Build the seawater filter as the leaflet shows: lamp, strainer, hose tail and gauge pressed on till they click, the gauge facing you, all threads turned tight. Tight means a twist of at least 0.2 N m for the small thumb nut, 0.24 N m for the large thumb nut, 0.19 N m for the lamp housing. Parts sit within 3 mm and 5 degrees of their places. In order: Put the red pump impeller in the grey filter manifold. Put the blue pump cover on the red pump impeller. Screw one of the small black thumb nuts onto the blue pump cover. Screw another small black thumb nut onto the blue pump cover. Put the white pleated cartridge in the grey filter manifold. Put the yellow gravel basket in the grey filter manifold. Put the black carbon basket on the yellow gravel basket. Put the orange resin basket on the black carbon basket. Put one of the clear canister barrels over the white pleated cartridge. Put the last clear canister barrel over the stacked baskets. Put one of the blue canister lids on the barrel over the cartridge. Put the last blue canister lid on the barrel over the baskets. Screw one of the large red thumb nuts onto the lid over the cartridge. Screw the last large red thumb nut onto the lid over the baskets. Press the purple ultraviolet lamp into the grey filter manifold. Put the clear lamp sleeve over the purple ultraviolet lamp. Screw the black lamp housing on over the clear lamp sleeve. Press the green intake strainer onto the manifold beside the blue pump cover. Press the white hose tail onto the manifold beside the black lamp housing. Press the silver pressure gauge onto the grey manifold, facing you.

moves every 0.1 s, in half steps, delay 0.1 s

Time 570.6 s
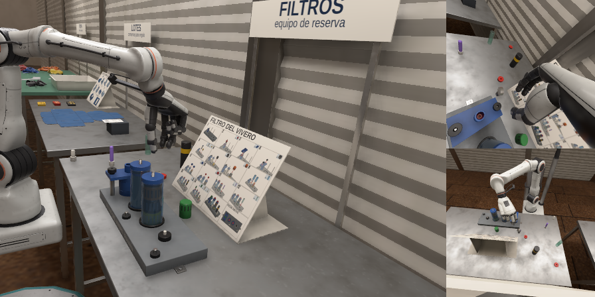C517 R455580506499600499538502592044t521534676i534600678m509600677r486557592l470555583e347513489

R488522599503506497500i500502500
R488528599503506497500
R488536592502506499500
R490552585
R492566573503504497500
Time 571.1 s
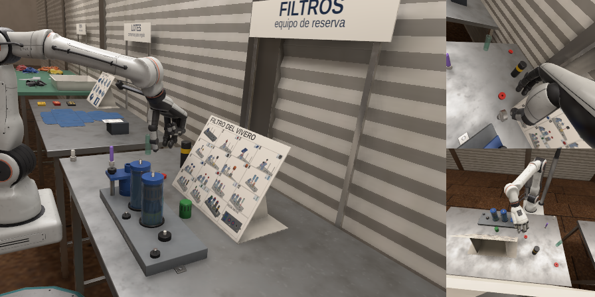C517 R452588532498600499543502590050t521531677i534602678m509602678r486557594l470555585e342513490

R493576552503504497500
R495578532503504497500
R498572516
R498560506502502499500
R498544499
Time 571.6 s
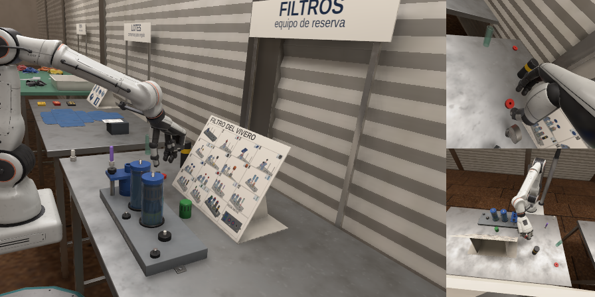C517 R451608543499600499545501589050t521531677i534602678m509602678r486557594l470555585e345513491

R499530498501502498500
R499516498
hold
hold
hold
hold
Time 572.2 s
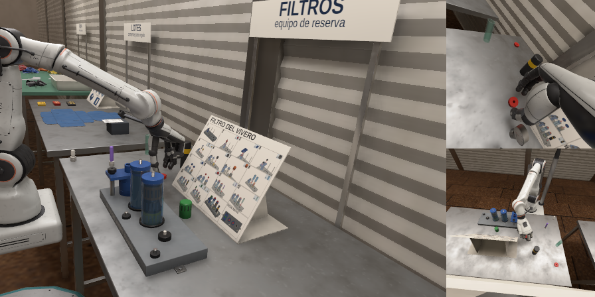C517 R451613543500600500546501589050t521531677i534602678m509602678r486557594l470555585e346513491

hold
hold
R501500498
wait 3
R499516498
R499534498502500499500t500502500i500498500m500497500
R498538499t500504499i500499500m500498499
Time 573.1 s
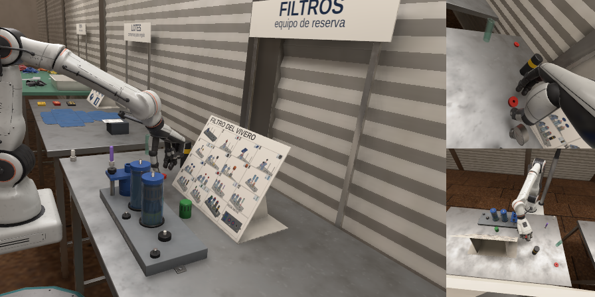C517 R451615543500600500546501589050t521531677i534602678m509602678r486557594l470555585e347513491

R498526499t500508499i500497500m500496499r500500497l500500497
R498514499t500501500i500500501m500499500r499500500l501500500
Rt500503500i500498500m500498500r500500499l500500499
Rt500497501i500499500m500501501r500500502l500500502
Rt500501500i500496499m500498500l500500501
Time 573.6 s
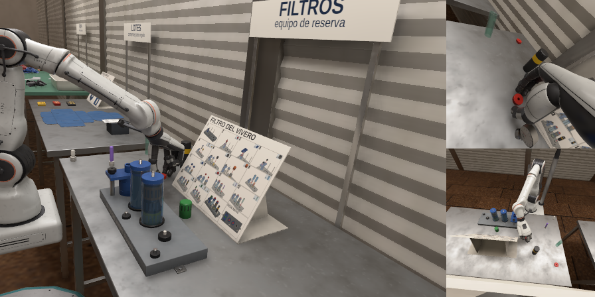C517 R451621543500600501546499589042t521536676i534599678m509599678r486557593l469555584e349513492

Rt500503500i500495500m500495500
Rt500505500i500495500
Ri500496500m500495500
Rt500503500i500495500m500495500
Rt500504500i500495500m500495500
Rt500504500i500495500m500495500
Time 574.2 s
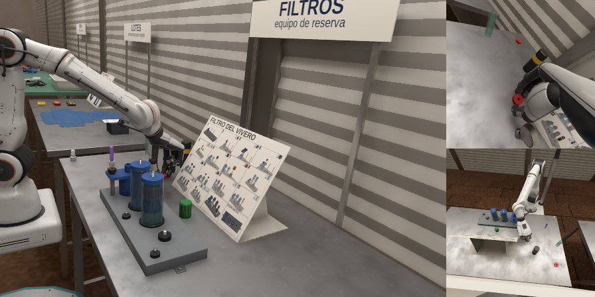C517 R451621543500600501546499589031t522540677i534592678m509592678r486557594l469555585e349513492

Rt500499500i500495500m500495500
Rt500503499i500498499m500499499r500500499l501500499
R499500498t501509497i499497498m500498498r500500496l501501497
Rt501515496i499497498m500497498l501501496
Rt501513497i499496499r500500496l501501496
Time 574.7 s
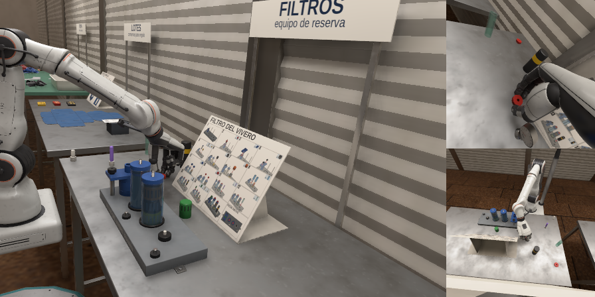C517 R451621543500600501546499589026t522541676i534589678m509589678r486557593l470556584e349513492

Rt501511498i499495499m500495498r500500496l501501496
Rt501510498i499494499r500500496
Rr500501496l500501497
R500496500r500501496l500501497
R501474498
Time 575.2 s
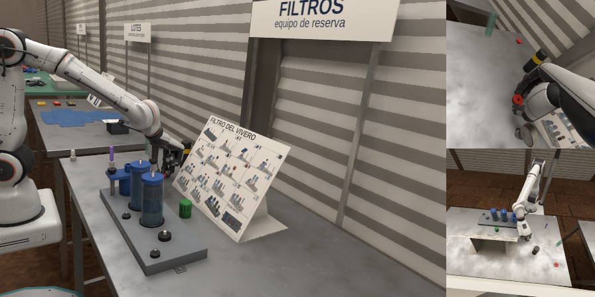C517 R451621543500600501546499589025t522543676i534589678m509589677r486557586l470557578e349513492

R499450496500498500500r499501496l500501497
R499426483500494500500
R499414468500492500500l500501497
R500412450499490502500r500502498
R500420435499488502500
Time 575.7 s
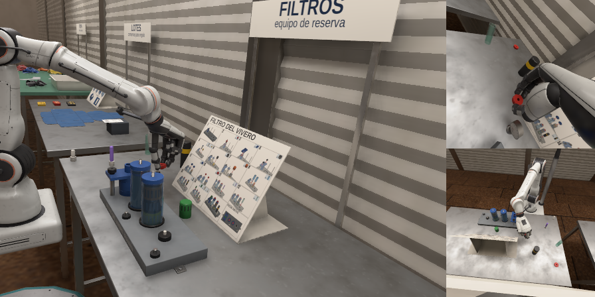C517 R451607539501600501543499590025t522543676i534589678m509589677r486558581l469559573e344513490

R499428423499488502500
R499436416499486504500
R498444412497486503500
R499448408497486503500
R498452406497484503500
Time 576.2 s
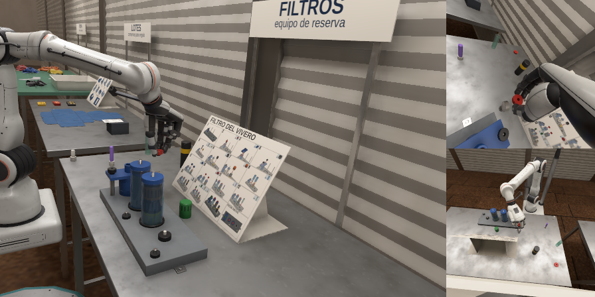C517 R450588519501600501532499595025t522543676i534589678m509589677r486560580l469559572e342513490

R498456404497484503500
R499460402497486503500
R499462402499488504500
R498468406499488504500
R498474414497490503500
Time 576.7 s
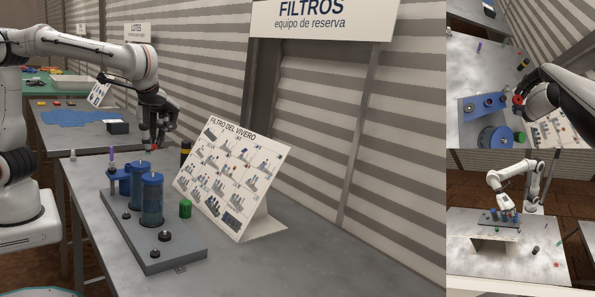C517 R450576493502600501520499598025t522543676i534589678m509589677r486560580l469559572e349513488

R499482429497494503500
R500490442497496503500
R499504458497496503500
R499512475
R499510489
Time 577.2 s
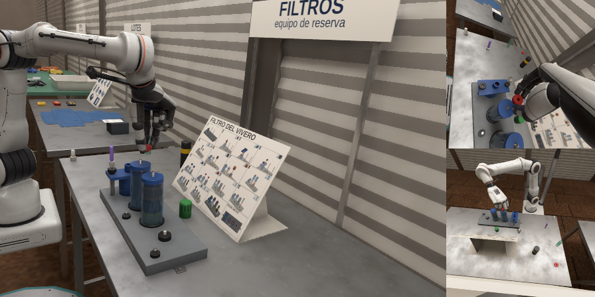C517 R449572475501600501514499599025t522543676i534589678m509589677r486560580l469559572e356514483

hold
hold
hold
hold
R499500498
R495502496499498502500
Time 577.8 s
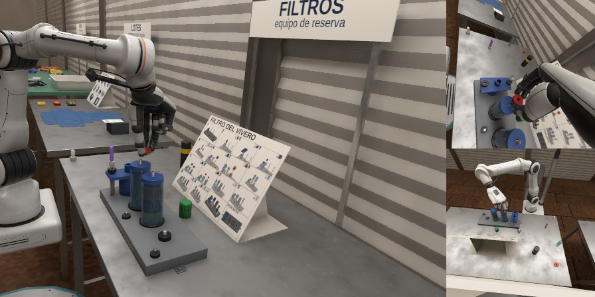C517 R449573474500600500513500599025t522543676i534589678m509589677r486560580l469559572e357514483

R493502494
R493502494501500502500
R491504493
R493504494501500502500
R493502494501500502500
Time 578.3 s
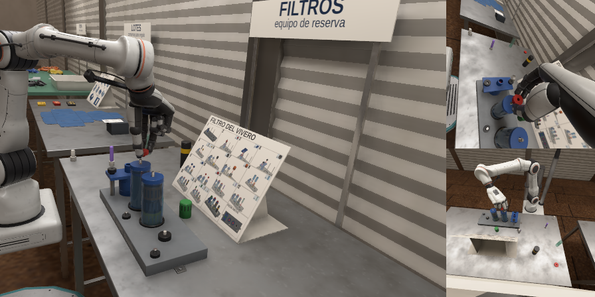C517 R448574472498600501513500599025t522543676i534589678m509589677r486560580l469559572e357514482

R493504494501500502500
R495504496
R498506499
R501506502
R503506505
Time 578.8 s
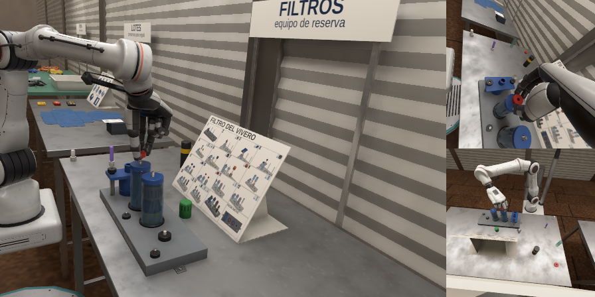C517 R447575471497600501513499599025t522543676i534589678m509589677r486560580l469559572e357515482

R501504504
R499504502
R498504499
R498506499
R498506499
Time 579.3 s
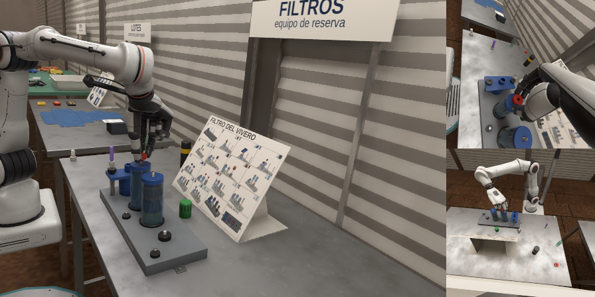C517 R447577471497600501513499599025t522543676i534589678m509589677r486560580l469559572e358515482

R498506499
R498506499
R500506500
R500510500
R500500500
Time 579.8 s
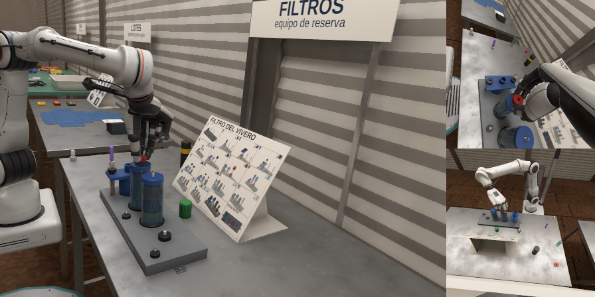C517 R447578471497600502513499599025t522543676i534589678m509589677r486560580l469559572e358515482

R500498500
hold
hold
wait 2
R498500499500514500500
R498500499500530500500
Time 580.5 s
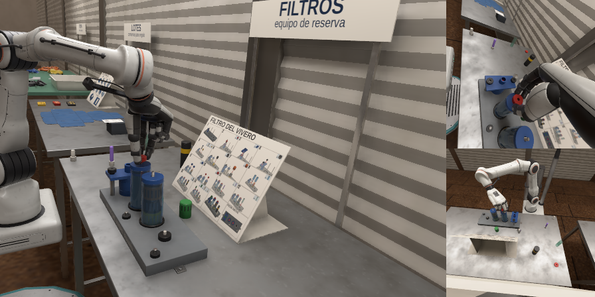C517 R447578471497600501514499599025t522543676i534589678m509589677r486560580l469559572e358515482

R498500499500536500500t500503499i500498499m500498499
R499500502501532498500t500499500i500501500m500501500
R502500515497520495500t501498500i500502500m500501500
R503502526494508492500t501498500i500502500m500502500
R496502530t501500500i500503500m500503500
